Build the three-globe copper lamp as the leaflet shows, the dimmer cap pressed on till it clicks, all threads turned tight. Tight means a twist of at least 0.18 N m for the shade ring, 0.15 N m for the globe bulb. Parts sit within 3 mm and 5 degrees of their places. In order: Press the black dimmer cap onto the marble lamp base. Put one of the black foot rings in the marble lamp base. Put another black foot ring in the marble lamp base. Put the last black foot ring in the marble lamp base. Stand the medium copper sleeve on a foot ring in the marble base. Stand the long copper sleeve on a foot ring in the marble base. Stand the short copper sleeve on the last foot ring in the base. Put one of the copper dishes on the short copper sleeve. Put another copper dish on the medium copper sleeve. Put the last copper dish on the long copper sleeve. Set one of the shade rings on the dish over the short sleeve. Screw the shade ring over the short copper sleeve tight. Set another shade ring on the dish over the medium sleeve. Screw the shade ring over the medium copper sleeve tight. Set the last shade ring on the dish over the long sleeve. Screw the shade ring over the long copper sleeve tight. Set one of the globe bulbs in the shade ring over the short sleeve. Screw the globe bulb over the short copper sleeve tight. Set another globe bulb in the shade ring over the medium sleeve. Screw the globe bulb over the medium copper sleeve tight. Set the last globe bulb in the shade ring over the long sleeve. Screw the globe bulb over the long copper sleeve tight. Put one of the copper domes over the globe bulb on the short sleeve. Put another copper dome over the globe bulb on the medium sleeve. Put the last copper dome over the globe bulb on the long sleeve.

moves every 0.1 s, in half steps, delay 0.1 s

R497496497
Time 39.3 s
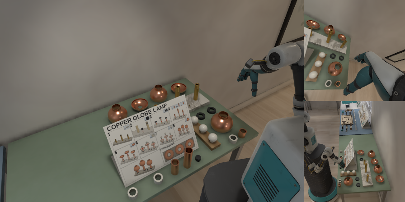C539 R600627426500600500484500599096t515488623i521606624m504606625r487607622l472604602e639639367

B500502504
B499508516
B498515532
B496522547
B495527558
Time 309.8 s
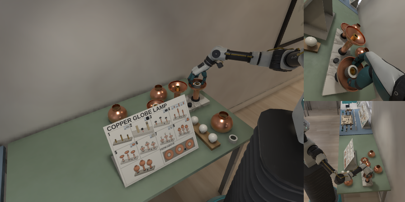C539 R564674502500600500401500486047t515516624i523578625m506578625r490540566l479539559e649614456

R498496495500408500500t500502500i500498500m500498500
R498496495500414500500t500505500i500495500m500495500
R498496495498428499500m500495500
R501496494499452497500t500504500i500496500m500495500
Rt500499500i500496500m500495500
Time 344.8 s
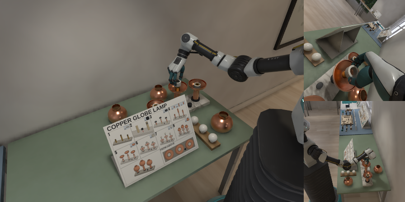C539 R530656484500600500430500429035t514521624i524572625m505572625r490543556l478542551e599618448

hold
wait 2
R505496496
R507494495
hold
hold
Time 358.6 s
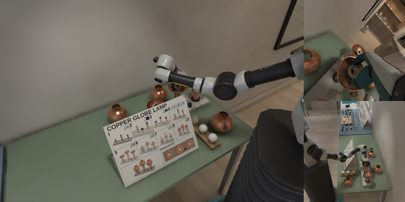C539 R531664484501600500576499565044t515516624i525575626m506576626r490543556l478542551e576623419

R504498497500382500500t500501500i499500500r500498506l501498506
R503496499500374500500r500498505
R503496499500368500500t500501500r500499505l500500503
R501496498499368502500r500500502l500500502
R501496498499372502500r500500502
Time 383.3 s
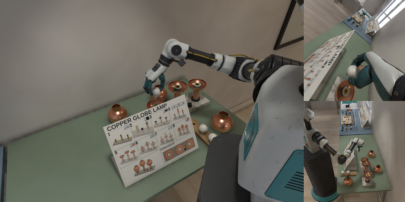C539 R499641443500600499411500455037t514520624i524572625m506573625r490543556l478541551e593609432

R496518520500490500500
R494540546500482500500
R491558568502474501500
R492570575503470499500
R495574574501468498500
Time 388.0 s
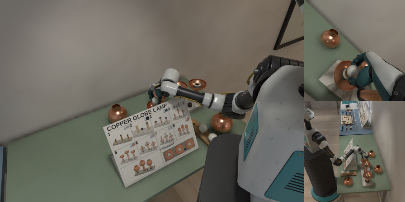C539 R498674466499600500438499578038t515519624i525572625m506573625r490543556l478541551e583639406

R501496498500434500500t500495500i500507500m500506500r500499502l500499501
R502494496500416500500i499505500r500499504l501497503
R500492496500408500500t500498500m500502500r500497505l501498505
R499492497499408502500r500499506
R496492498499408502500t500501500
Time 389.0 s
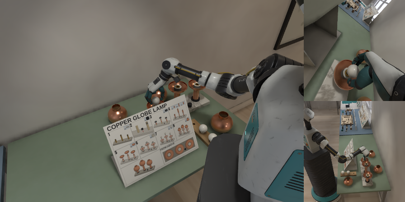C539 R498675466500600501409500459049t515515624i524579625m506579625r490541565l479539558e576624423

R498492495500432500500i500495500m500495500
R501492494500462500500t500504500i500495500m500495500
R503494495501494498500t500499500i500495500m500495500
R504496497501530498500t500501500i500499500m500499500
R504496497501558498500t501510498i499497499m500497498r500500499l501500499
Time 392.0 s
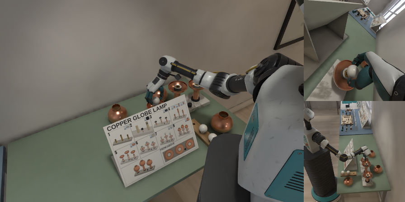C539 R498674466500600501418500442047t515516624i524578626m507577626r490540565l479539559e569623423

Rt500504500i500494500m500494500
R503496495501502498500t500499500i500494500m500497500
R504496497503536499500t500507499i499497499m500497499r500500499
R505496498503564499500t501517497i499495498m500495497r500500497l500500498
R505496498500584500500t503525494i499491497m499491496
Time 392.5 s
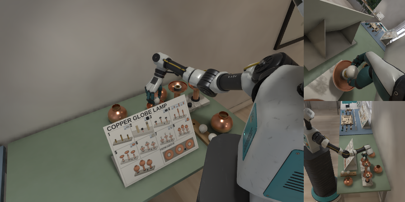C539 R498674466500600500431500428039t514517624i524571626m507571626r490540566l479539560e561620423

R504496497500594500500t503522495i499490498m499490496r500500497l501500497
R502496496499596502500i498488497m499488496r500500497
R500494496499594502500r500500497l501501498
R500494496501592503500r500500497l500500498
R499496497502594501500
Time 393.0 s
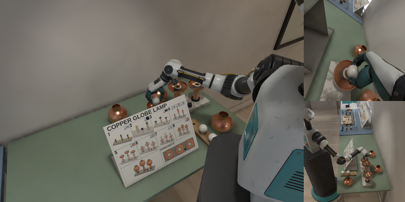C539 R498675466500600500400500494036t514520624i524572625m506572625r490540561l479540556e586626421

R499494497502594501500i499488498r500501497l500500498
R499494497500594500500
R499494497502588501500r500501498l500501498
R499494497502576501500t503516497i499491498m500491498
R499494497502544501500t501505499i500497499m500497499r500500501l501500500
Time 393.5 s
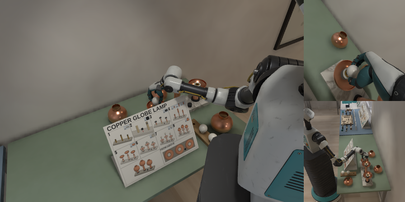C539 R498675466500600499424500565036t514520624i524572625m505572625r490541558l479540553e586636410

R501494498501512498500t500499500i500501500m500501500l500499501
R501494498501476498500t500497500i500503500m500503500
R501494498500448500500t500495500i500505500m500505500
R501496498500426500500t501495500i500506500m500506500r500500502l500500503
R501496498500414500500t501498500i500504500m501504500r500500504
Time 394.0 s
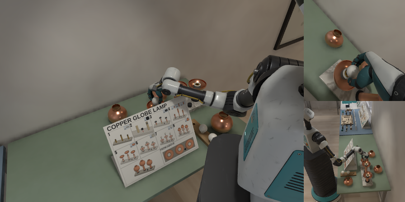C539 R498674466500600500426500567044t514517624i524576625m505575625r490541559l478539553e586637410

R499496497502408501500i500501500l500500503
R499496497499408502500r499500503l500500503
R499496497499408502500
R498496499499408502500r500500502
R498494499500404500500r500500502l501500501
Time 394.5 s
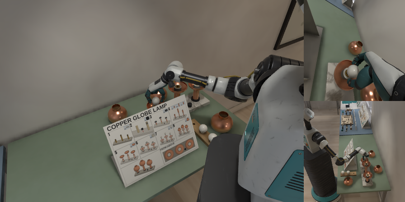C539 R498675466501600500400501499049t515515624i524579625m506579625r490541563l478539558e586626421

R499496497500402500500t500501500i500499500m500499500r500500502l501500501
R498494495499408502500t500505500i500495500m500495500
R498496495497420501500
R501494494500444500500t500504500i500495500m500495500
R501494494501472498500t500504500i500495500m500495500
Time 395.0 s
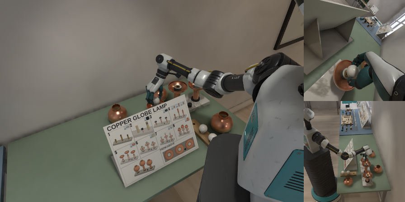C539 R498675466499600500429500430042t515518624i524575626m506575625r490541566l479539559e562620423

Rt500499500i500495500m500495500
Rt499500500i500499500m500499500
Rt500510499i499496499m500497499r500500499l500500499
Rt501519496i499493498m500493497r500500497l500500497
Rt502523495i499490498m499490497
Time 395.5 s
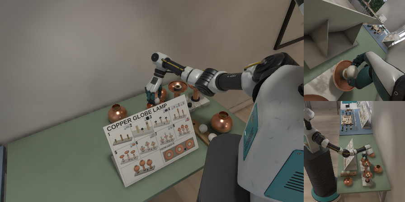C539 R498674466500600500438500422039t515517624i524572626m506572626r490541566l479539559e557618423

R502496496500506500500i499490498m499490497r500500497l501501497
R502496496500530500500t501522495i498488497m500489496r500500497l501501498
R502496496500556500500l501501498
R504496497502578501500m500489497r500500497l500500498
R503496499500590500500
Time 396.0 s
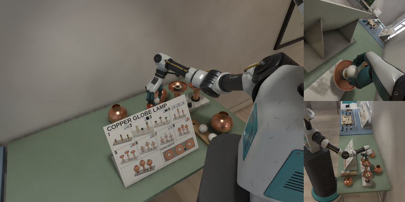C539 R498675466500600500425500434036t515520624i524571625m506571625r490541561l479540555e564621423

R503496499500596500500t502522495i499489498r500501497l500500498
R501496498499594502500
R502496496501594503500
R502496496502592501500t503522495r500501498l500501499
R502496496500592500500
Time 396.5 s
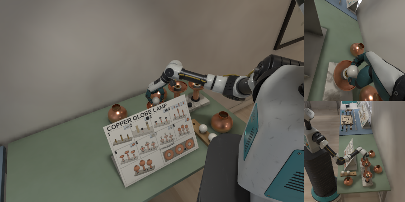C539 R498675466500600500400500506036t514520624i524571626m506572626r490541557l478540552e587627420

R501496498501594498500
R501496498501590498500
R501496498503580499500t503519496m499489497r500501500l500500499
R501496498503554499500t501509499i499495499m500495499
R501496498501522498500t500499500i500501500m500501500r500499500l500500501
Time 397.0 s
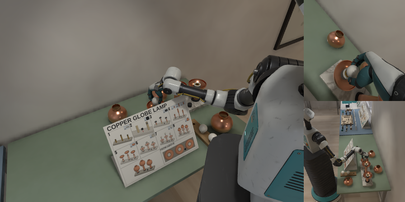C539 R498675466499600500431500572036t514520624i524571626m506572626r490542556l478541551e585638408

R501496498501486498500t500498500i500503500m500503500r500499500l500500501
R501496498501456498500t500496500i500505500m500504500
R502496496500430500500t500495500i500507500m500507500r500499502l500500501
R501496498500416500500i500505500m500505500r500499506l501498505
R501496498500408500500t501499500i499502500
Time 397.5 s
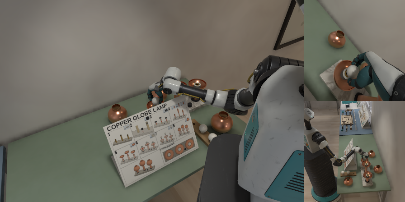C539 R498675466500600500420500561046t514515624i524577626m506577626r490541557l478541552e587636411

R499496497500408500500m500500499l500499502
R499496497499408502500r500500502l500500502
R499496497500408500500r500500502
R500496500500406500500
R499496497500404500500r500500502l501500502
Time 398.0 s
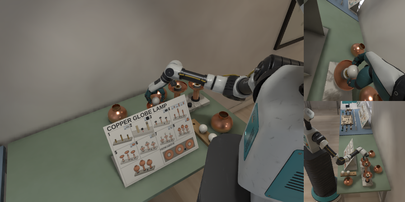C539 R498675466500600501401501488050t515514624i524579626m506579625r490541563l478540557e584626421

R499496497497406501500t500505500i500495500m500495500r500500503
R498494495497416501500
R499494493500436500500t500505500i500494500m500495500
R501494494501464498500t500504500i500494500m500496500
R503496495501496498500t499500500i500494500m500496501
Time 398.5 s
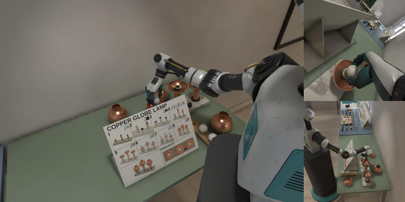C539 R498675466499600500433499426041t516518625i523574626m506574625r490541566l479539559e560619423

R504496497501532498500i500499499m500495500
R504498500501562498500t500508499i500496499m500499499r500500499
R504498500500582500500t502517497i499493498m500496498r500500497l500500498
R503496499500594500500t503524495i499488498m500491497
R502496496499596502500i498487497m500490497r500500497l501500497
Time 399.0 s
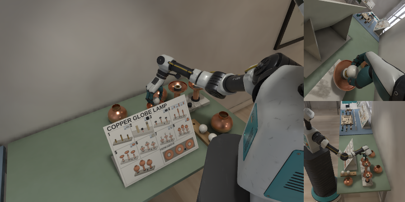C539 R498675466501600500415501447038t515519624i524572625m506572625r490541565l479540559e571623423

R500496496501596503500t503521495i498486497m499489497r500500497
R500496496502594501500l501500498
R499496497502594501500r500500497l500500498
R499496497500596500500
R501494498502594501500t504521495r499500497l500500498
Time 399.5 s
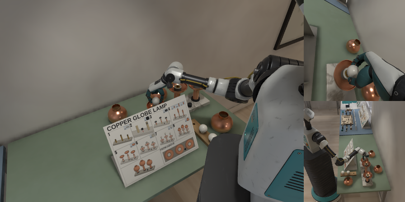C539 R498675466500600500403500523036t514521624i524572626m506572625r491540561l479540555e589629418

R501494498502588501500
R501494498502578501500t503517496i499489497m500491497r500500498l500500498
R499494497500548500500t500507499i499496499m500497499r501500500l501500500
R499494497501516498500t499499500i500501500m500501500r500500501l500500501
R501494498501480498500t500497500i500503500m500503500
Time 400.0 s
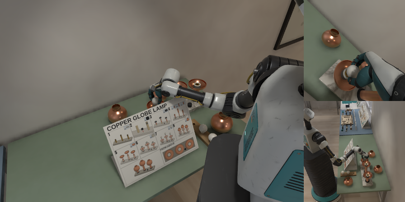C539 R498675466499600500437500578037t515520624i524572625m506572625r491540558l479540553e583639407

R501496498503450499500t500496500i500505500m500505500r500500501l500500501
R501496498502426501500t500495500i500507500m500506500r500500503l500500502
R502496496500414500500t500497500i500504500r500500504l500499504
R501496498500408500500m501502500r500500504
R499496497499408502500m501500500r500501503l500500503
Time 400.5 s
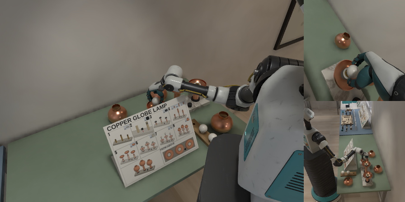C539 R498675466501600501411500545050t515514625i524579626m505579625r490540562l478539556e589633414

R497496496499408502500t500501500r500500502l501500502
R499494497499408502500r500500502
R498494499500406500500
R499496497500404500500
R498496495498408499500t500505500i500495500m500495500
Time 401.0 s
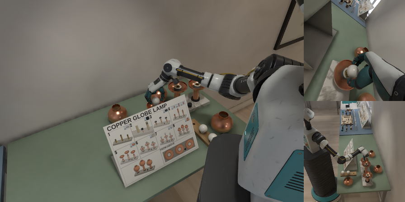C539 R498675466500600501405501469049t515515625i524579626m506579625r491540566l479539559e580625422

R500496496498418499500
R499494493500440500500t500505500i500494500m500495500
R501496494500470500500t500505500i500494500m500495500
R503496495501504498500t500500499i500494500m500495500
R504496497501538498500i500499500m500495500
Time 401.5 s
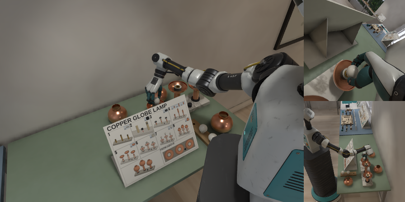C539 R498675466499600500438500422040t515518625i524573626m506573625r491540566l479539559e557618423

R503496499501566498500t500509499i499496499m500497499
R504498500500586500500t502519497i499493498m500494497r499500497l500500498
R503498499500596500500t503525495i498489497m499490496
R502496496499598502500t502522495r500500497l501500497
R500496496501596503500t502522495i498487497m499488496r500500497
